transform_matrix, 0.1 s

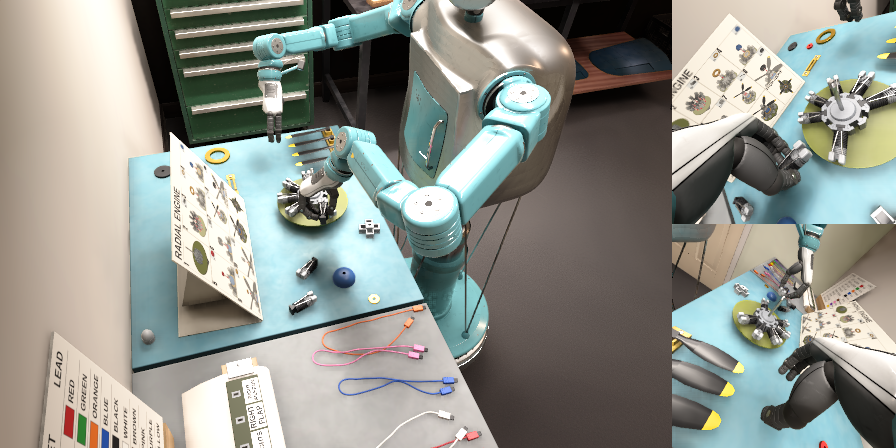R 455 -241 113, 0 0 -100, 26 97 0, 52, tips 15 13 124, 21 80 126, 4 80 125. L 412 101 112, -18 6 -98, -94 29 18, 19, tips 15 -31 124, 21 -64 125, 4 -64 125. Base. Camera 627 930 962, -20 -66 -72, -96 27 2
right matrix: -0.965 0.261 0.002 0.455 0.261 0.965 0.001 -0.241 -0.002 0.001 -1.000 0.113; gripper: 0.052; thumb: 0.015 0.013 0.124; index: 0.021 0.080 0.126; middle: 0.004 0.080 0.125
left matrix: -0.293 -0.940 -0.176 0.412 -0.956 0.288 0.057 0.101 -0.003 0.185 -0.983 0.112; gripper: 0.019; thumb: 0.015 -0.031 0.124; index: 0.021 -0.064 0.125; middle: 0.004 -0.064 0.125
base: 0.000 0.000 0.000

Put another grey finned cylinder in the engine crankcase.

right matrix: -0.965 0.261 0.002 0.455 0.261 0.965 0.000 -0.241 -0.002 0.000 -1.000 0.112; thumb: 0.015 0.014 0.124; index: 0.021 0.081 0.126
left matrix: -0.604 -0.782 -0.154 0.374 -0.797 0.592 0.116 0.086 0.000 0.193 -0.981 0.113; gripper: 0.004; thumb: 0.018 -0.056 0.115; index: 0.020 -0.047 0.119; middle: 0.004 -0.055 0.121
